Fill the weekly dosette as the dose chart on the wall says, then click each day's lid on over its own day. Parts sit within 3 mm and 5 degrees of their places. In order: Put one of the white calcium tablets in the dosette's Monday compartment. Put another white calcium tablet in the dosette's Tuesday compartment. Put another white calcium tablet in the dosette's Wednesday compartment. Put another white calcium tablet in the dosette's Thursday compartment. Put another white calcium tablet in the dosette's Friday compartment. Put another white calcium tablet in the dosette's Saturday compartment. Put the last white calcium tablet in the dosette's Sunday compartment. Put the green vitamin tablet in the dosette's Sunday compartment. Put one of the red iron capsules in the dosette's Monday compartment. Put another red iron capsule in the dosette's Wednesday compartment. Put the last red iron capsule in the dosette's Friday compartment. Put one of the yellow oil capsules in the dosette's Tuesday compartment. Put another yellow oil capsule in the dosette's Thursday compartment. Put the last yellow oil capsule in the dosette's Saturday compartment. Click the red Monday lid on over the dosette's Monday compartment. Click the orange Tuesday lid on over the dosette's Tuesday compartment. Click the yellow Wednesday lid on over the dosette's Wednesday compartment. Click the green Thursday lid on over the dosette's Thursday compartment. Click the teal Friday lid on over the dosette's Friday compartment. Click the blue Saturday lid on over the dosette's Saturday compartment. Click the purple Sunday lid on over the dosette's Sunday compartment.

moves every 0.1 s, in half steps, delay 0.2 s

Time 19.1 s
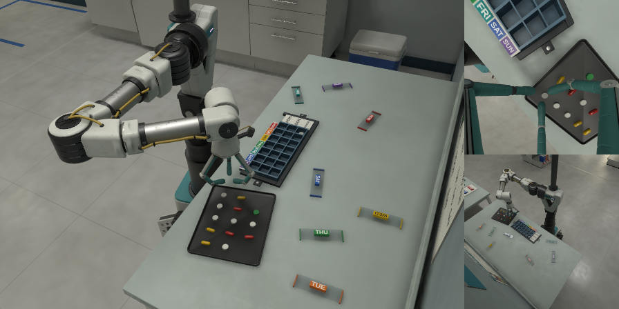C542 R482715449501600500497500400027t500480667i517510667m483510667e395640428

R495518497
hold
hold
hold
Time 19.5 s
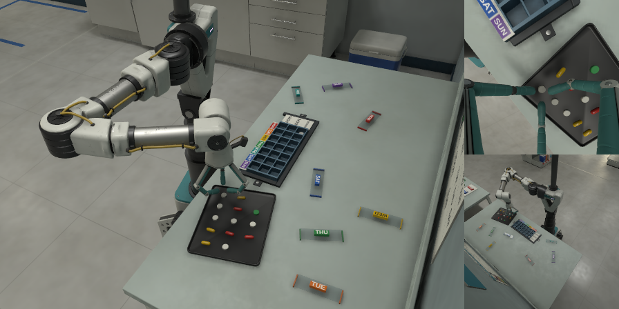C542 R478720446500600500501500400027t500480667i517510667m483510667e391639431

hold
R501514503
R501530503
R501540503
R500538504
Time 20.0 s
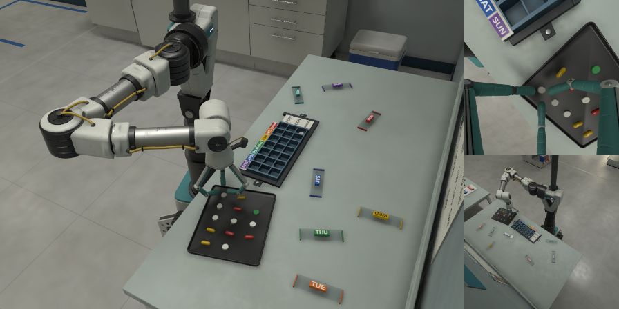C542 R478722445500600500501500400027t500480667i517510667m483510667e392639431

R498526503
hold
hold
R499502502t500501501i498499500m502499500
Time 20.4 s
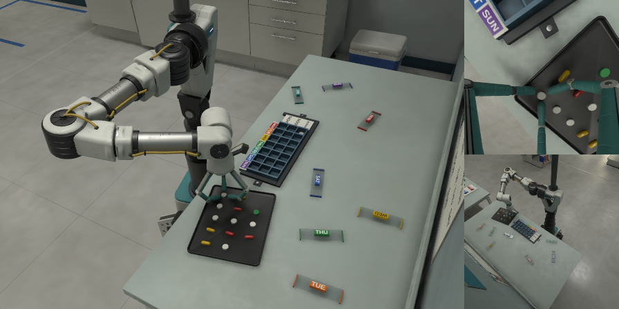C542 R478727446500600500501500400026t500481666i517510667m483510667e393639430

Rt500503501i496498500m504498500
Rm504498501
Rt500503502i496498501m504498501
Rt500503502i496498501m504498501
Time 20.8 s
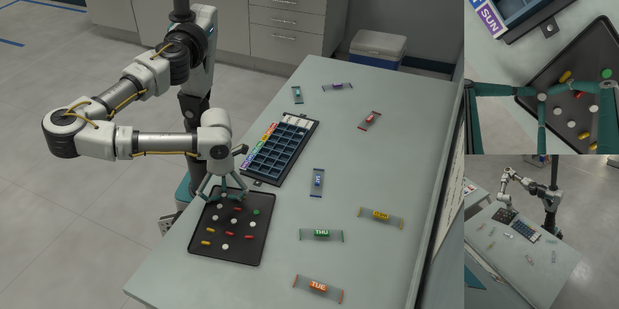C542 R478727446500600500501500400022t500483666i515509667m485509667e393638430

Rt500503501i496497500m504497500
Rt500499501i500499500m500499500
Rt500501499i498498498m503498498
hold
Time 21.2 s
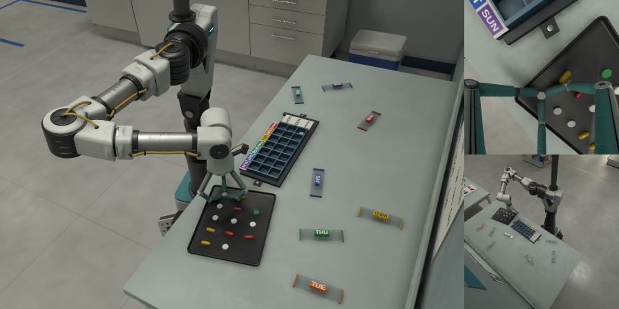C542 R478727446500600500501500400014t500486667i511507667m489506668e393638430

Rm502499499
Ri498499499
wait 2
R499490502
R501478503
R514462516500504500500
R530448534501508498500
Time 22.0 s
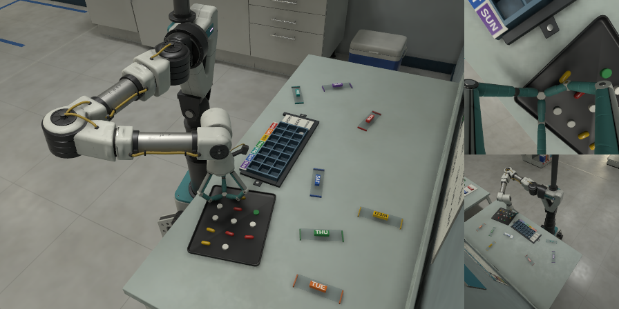C542 R478727446500600500501500400014t500486666i511506667m489506667e392638430

R556438557500514500500
R574434574500518500500
R586446584500520500500
R590464589500520500500
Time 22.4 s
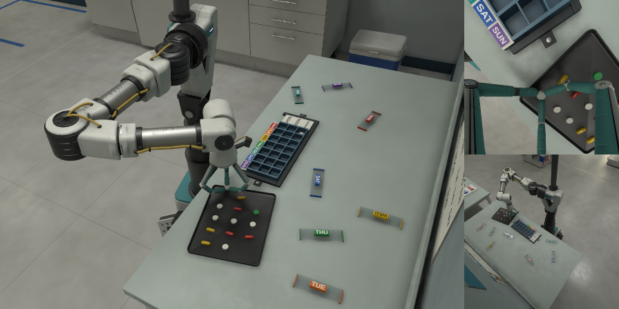C542 R482721449500600500497500400014t500486666i511506667m489506667e397639428

R591482592500520500500
R592490593500522500500
R592496593500522500500
R592496593501522498500e663514486
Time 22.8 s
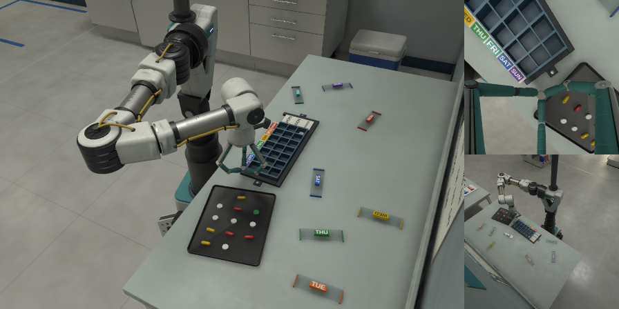C542 R497714463500600500485500401014t500486666i511506667m489506667e426643416

R592498593501522498500e663508498
R592498593501522498500
R591498592500522500500
R591498592500522500500
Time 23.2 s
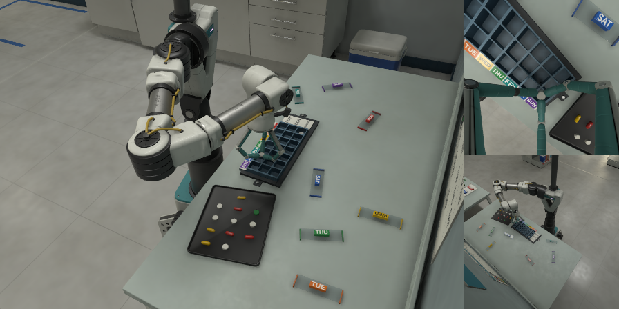C542 R510714475500600500475500403014t500486666i511506667m489506667e447645414

R591496592501522498500
R591498592501522498500
R585498586501520498500
R576500578501520498500
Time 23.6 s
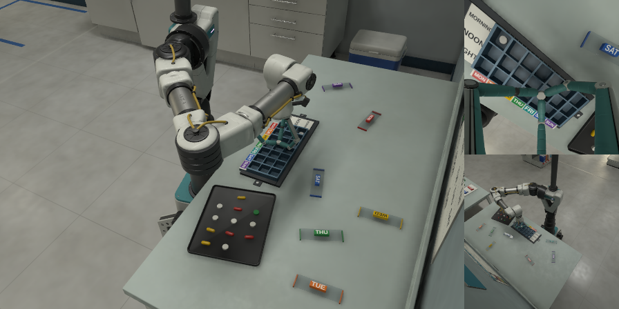C542 R525714489500600500464500407014t500486666i511506667m489506667e473646418

R558506561499516497500
R540512545499514497500
R523518527
R510520514
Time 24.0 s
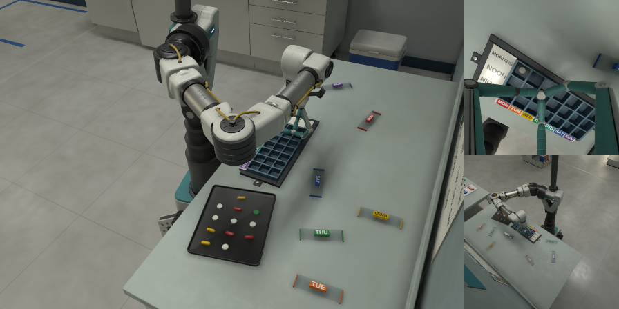C542 R537715501500600500454500411014t500486666i511506667m489506667e491647426

R503516507
R501510503500500500500
hold
hold
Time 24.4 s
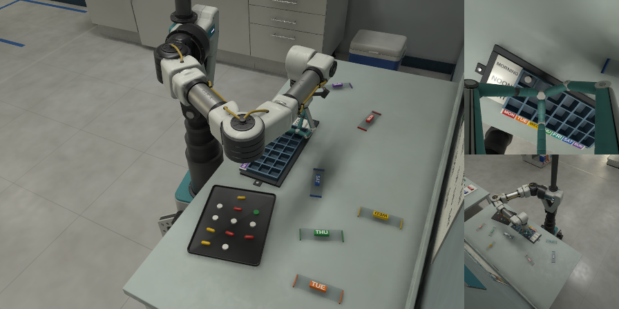C542 R541718504501600500451500413014t500486666i511506667m489506667e495649428

hold
hold
R500508504t500502499i498500500
R501520503499500502500
R501526503
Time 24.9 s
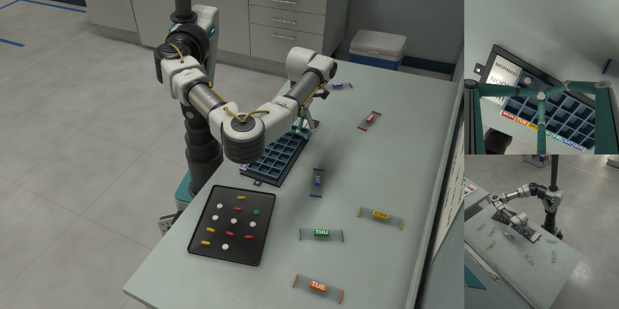C542 R541718504500600500451500413014t500486666i511506667m489506667e495649428

R501526503e496506500
hold
R498508503i499499499
Rt500501500i500499500m501500500
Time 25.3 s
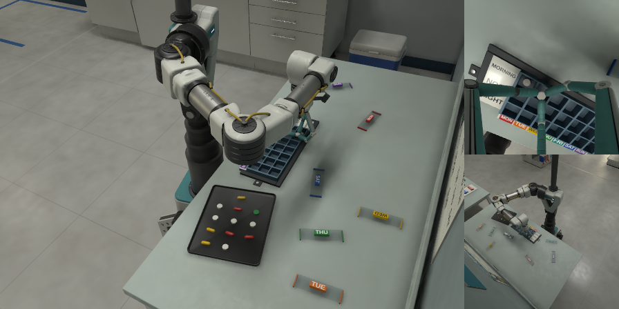C542 R541722504499600500451500413014t500486666i511507667m489506667e496651429

Rt500499500i501500500m499500500
Rt500498500i501501500m499501500
Rt500497500i502502500m498501500
Rt500496500i503502500m497501500
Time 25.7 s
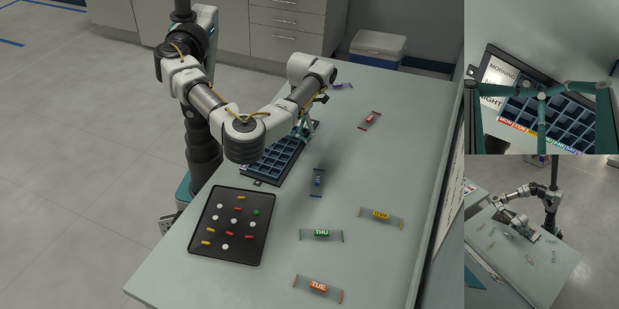C542 R541723504500600500451500413014t500486666i512507667m489507667e496650429

Rm497501500
Rt500497501i502501501
Rt500498502
Rm499501501
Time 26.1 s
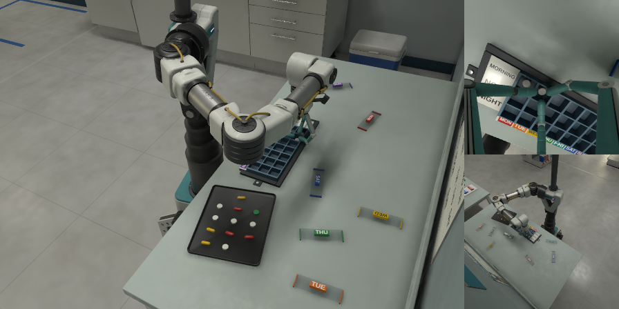C542 R541723504500600500451500413020t500483665i514509667m486508667e496650429

Rt500498502
Ri501501502
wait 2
R499490502t500495502i503502501m499501500
R496480500i504502501
R484462485500496500500
R465450466500492500500t500501500i501500500m498501500
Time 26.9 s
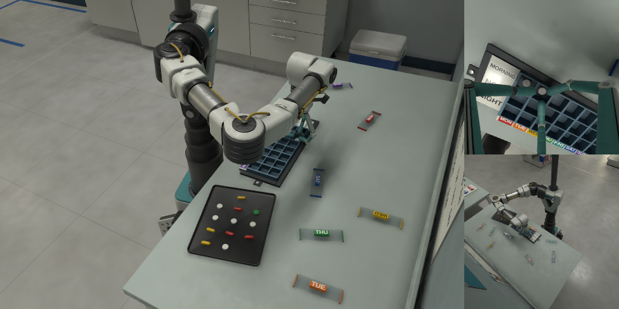C542 R541722504500600500451500413026t500479668i517510668m484509667e495650429

R441452440500488500500i500499499
R421464420500484500500
R408478407500482500500
R402488401500480500500
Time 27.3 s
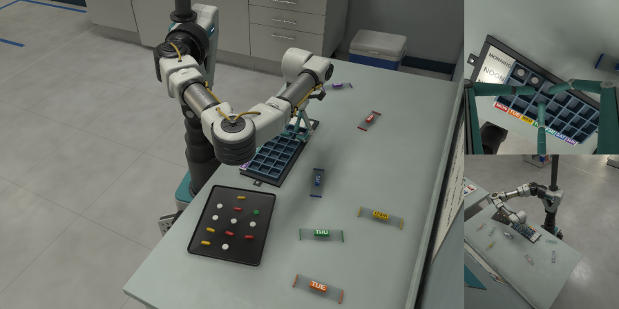C542 R534715497500600500456500410028t500480668i518510668m483510667e485647423

R401494398499480502500
R400496397499480502500
R400498397499482502500
R399496399499482502500
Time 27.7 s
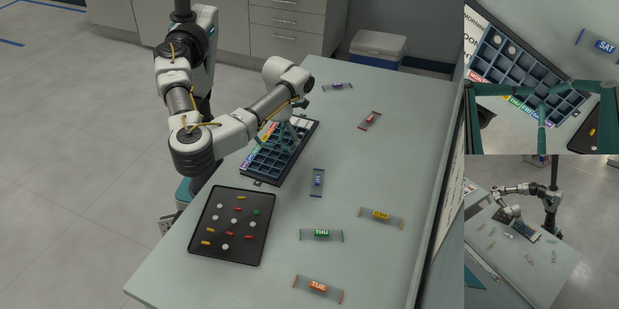C542 R521714483500600500464500407028t500480668i518510667m483510667e466646417

R400496400497482501500
R400496400499480502500
R400498400499480502500
R400498397500480500500e318482554
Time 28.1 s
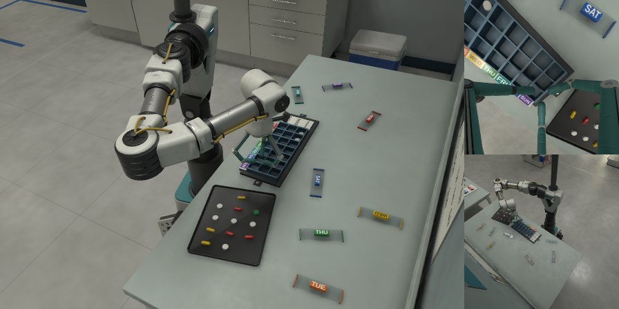C542 R503714465500600500475500403028t500480668i518510667m483510667e430643415

R400498397498480499500
R403498399498480499500
R408502407500482500500
R418508416499482502500
